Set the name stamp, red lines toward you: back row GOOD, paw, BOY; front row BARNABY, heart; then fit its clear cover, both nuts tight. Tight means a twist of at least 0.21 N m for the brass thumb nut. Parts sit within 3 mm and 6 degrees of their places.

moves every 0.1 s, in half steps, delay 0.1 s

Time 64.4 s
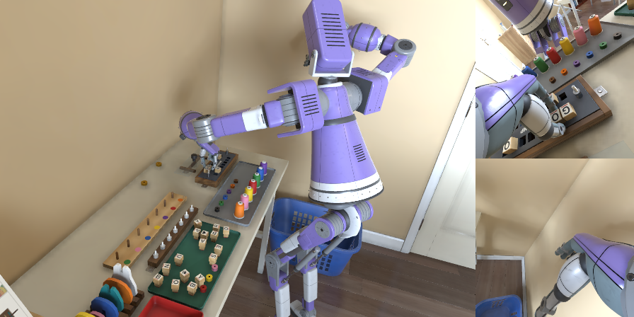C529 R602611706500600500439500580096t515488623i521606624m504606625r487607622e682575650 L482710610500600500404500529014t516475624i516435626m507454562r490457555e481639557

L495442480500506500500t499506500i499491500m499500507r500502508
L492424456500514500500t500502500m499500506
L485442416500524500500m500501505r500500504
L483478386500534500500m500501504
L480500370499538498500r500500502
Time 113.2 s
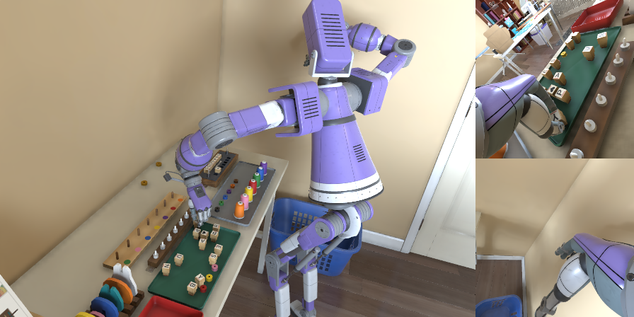C529 R602611706500600500439500580096t515488623i521606624m504606625r487607622e682575650 L479712511500600500437500578008t515471624i517439625m506456571r490460563e494611493

L500494500m500500497r500500497
L500472500
L499444503m500500497r500499497
L502416520500498500500
L507404543500494500500e523492477
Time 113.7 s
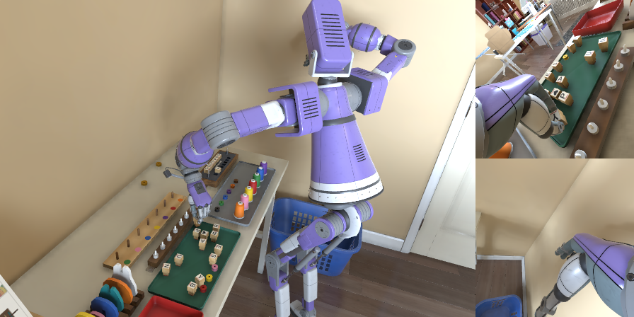C529 R602611706500600500439500580096t515488623i521606624m504606625r487607622e682575650 L479706511500600500437500578008t515471624i516439625m506456567r490460559e496609490

L510432578500490500500m500500497r500499499
L512470609500486500500
L512496626499486498500
L512500626501484497500m500499499r500499499
L514500625502484499500
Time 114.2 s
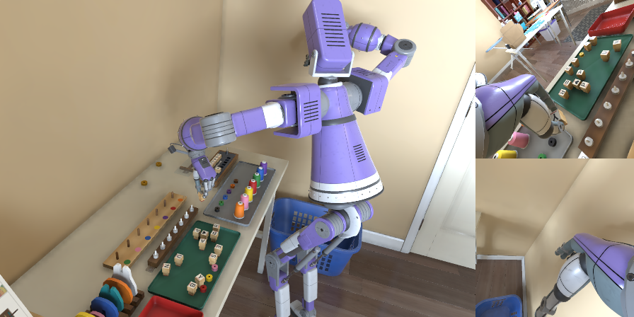C529 R602611706500600500439500580096t515488623i521606624m504606625r487607622e682575650 L482692533499600500430500572008t515470624i516439625m506456563r490458557e492610495

L515500626500484500500
L514500625500486500500
L515500626502484499500
L513500623502484499500e470516597
L513500623502484499500
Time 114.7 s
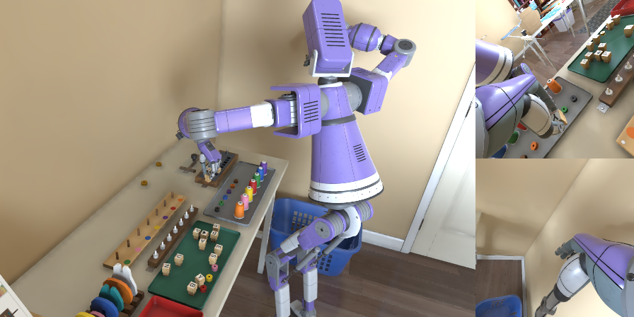C529 R602611706500600500439500580096t515488623i521606624m504606625r487607622e682575650 L485692565500600500421500561008t515470624i516439625m506455563r490457556e479617518

L514500625501486502500
L515500622501486502500
L513500623501484502500
L514500625502484499500t503482494
L514500625502484499500
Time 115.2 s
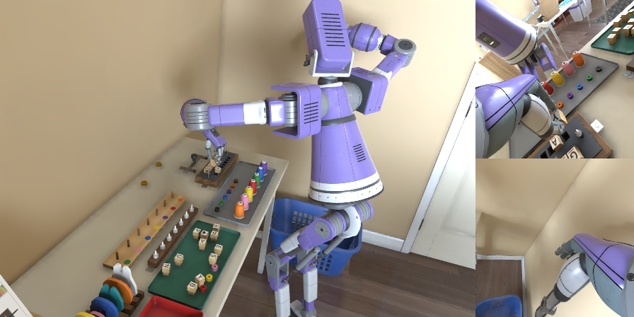C529 R602611706500600500439500580096t515488623i521606624m504606625r487607622e682575650 L488692597500600499413500550008t515470624i516439625m506455563r490457556e476622545

L514500625501486502500
L514500625501486502500
L514500620503486501500
L512500605503486501500
L509502585501488502500
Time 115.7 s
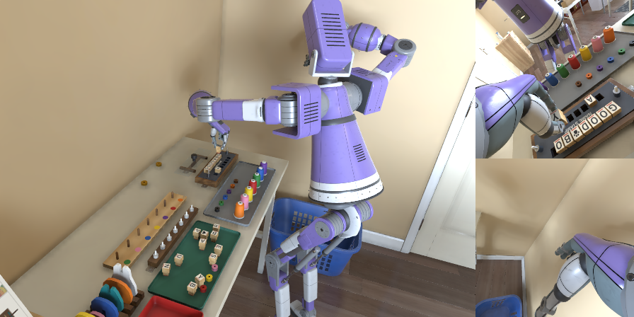C529 R602611706500600500439500580096t515488623i521606624m504606625r487607622e682575650 L492692630501600499407501537008t516470624i516439626m506455563r490457556e482626574

L504508558
L503516536501496502500
L500530516
L498544504
L497552499
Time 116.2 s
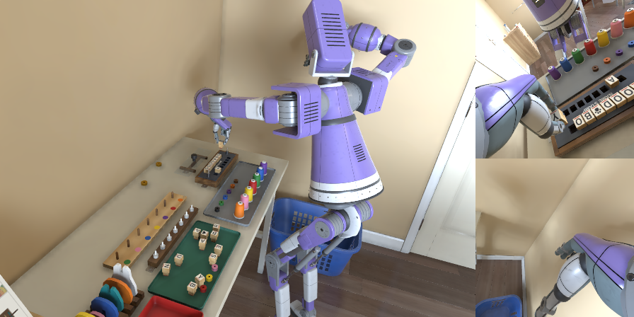C529 R602611706500600500439500580096t515488623i521606624m504606625r487607622e682575650 L493695644500600500405500531008t516470624i516439626m506455563r490457556e492628589

L499548498
L500530500
L500512500
hold
hold
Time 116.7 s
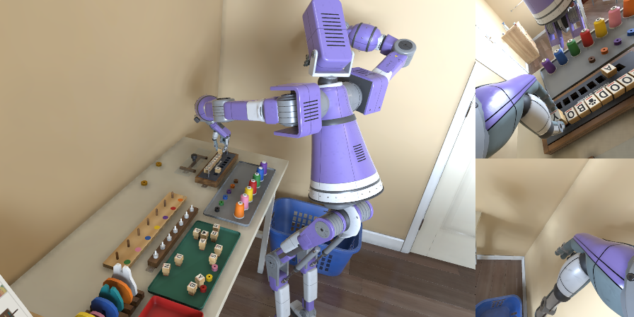C529 R602611706500600500439500580096t515488623i521606624m504606625r487607622e682575650 L493705644500600500405500531008t516470624i516439626m506455563r490457556e495633592

hold
L500502500
L501504502
L501508502
L500510500
L499512498
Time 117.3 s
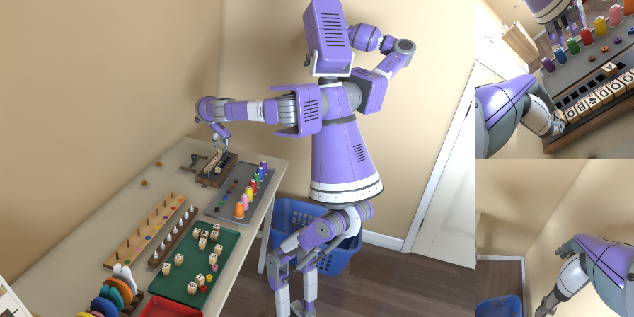C529 R602611706500600500439500580096t515488623i521606624m504606625r487607622e682575650 L493706644500600500405500531008t516470624i516439626m506455563r490457556e496634592

L500510500
L500510500
L500510500
L500512500
L500510500
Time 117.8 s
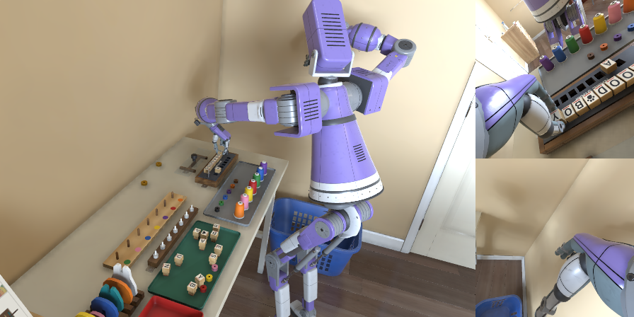C529 R602611706500600500439500580096t515488623i521606624m504606625r487607622e682575650 L493709644500600500405500531008t516470624i516439626m506455563r490457556e498635594

L500510500
L500510500
hold
hold
hold
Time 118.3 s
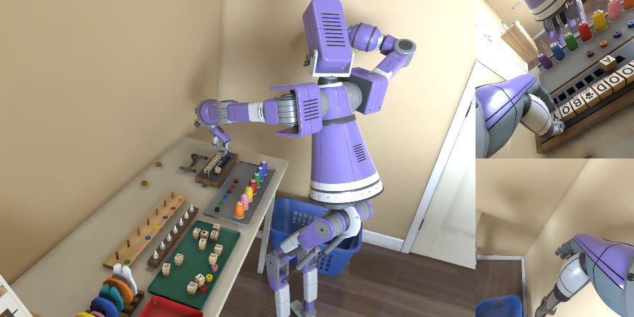C529 R602611706500600500439500580096t515488623i521606624m504606625r487607622e682575650 L493711644500600500405500531008t516470624i516439626m506455563r490457556e499636595

L500500500500498500500t501491498i501509497
Lt500501500i500501500
Li500499500
Lt500501500i500499500
L500498500t500501500i500498500
L500496500t500502500i500497500
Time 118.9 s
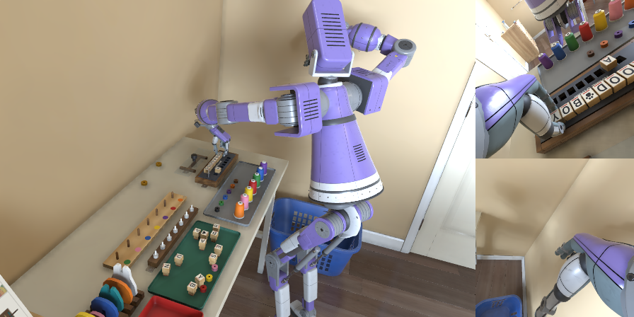C529 R602611706500600500439500580096t515488623i521606624m504606625r487607622e682575650 L493711644500600500405500531011t516472624i516437626m506455563r490457556e499636595

L500486500t500508500i500490500m500501504r500501504
L501472497t499510500i499489500r500502506
L498444480t499507500m500500506r500503507
L499424459m500500506r500501505e426452423
L499440421502498499500m500500506r500500504e419456392
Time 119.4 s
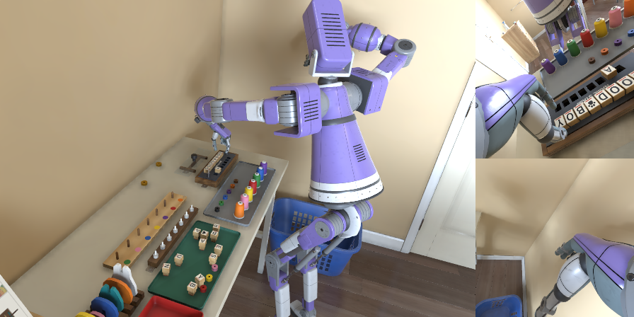C529 R602611706500600500439500580096t515488623i521606624m504606625r487607622e682575650 L493702641499600500405499531026t515482624i515425626m506456568r490460563e494633590

L503476389m500501505
L502496371499496498500m500500503
L504502370r500500501
L503502368
L503502368499498498500
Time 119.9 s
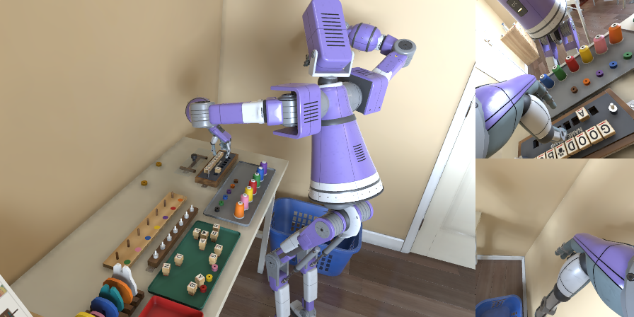C529 R602611706500600500439500580096t515488623i521606624m504606625r487607622e682575650 L494697612499600501404499529026t515482624i515424626m506456574r490460566e478626558

L502502371499496498500
L502502371
L502500371499498498500
L503500372499498498500
L501502369
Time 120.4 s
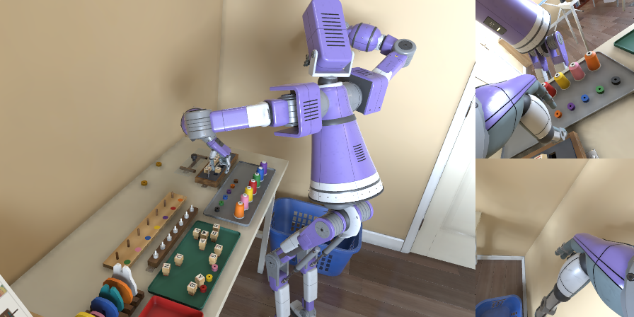C529 R602611706500600500439500580096t515488623i521606624m504606625r487607622e682575650 L495697579500600501404500526026t515482624i515424626m506456574r490460566e478621526

L502500371497498499500
L502500371
L503500372500498500500
L503500372500496500500e561462412
L502500371
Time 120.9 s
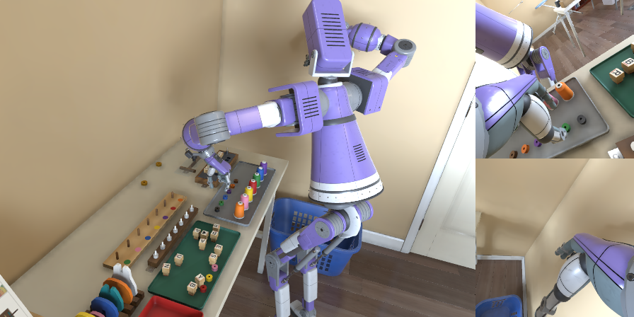C529 R602611706500600500439500580096t515488623i521606624m504606625r487607622e682575650 L496697545500600501403499524026t515482624i515424626m506456574r490460566e489612499

L501500373499498498500
L502502375497498499500
L501512390e547474462
L502524406498498501500e534484475
L500536434e513498490
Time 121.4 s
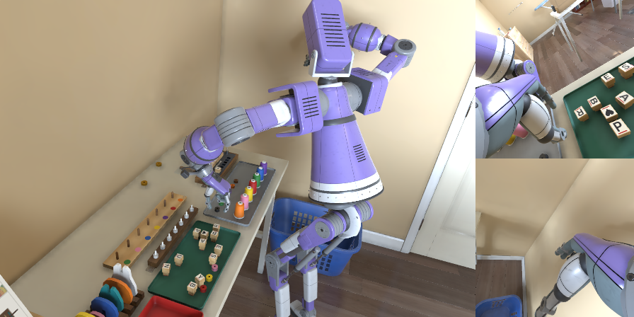C529 R602611706500600500439500580096t515488623i521606624m504606625r487607622e682575650 L497699514500600500403500522026t515482624i515424626m506456574r490460566e505602483

L500544461
L499532482
hold
hold
hold
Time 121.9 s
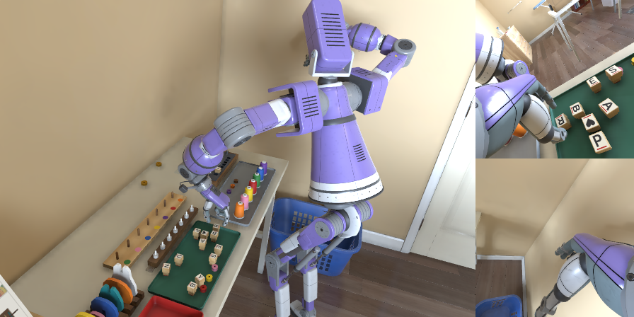C529 R602611706500600500439500580096t515488623i521606624m504606625r487607622e682575650 L497706507500600500402500522026t515482624i515424626m506456574r490460566e506602482

hold
L499516503t500498500i500504500
L499528503t500495500i500507500
L500530500t500495500i500507499
L500524500t500495500i500507499
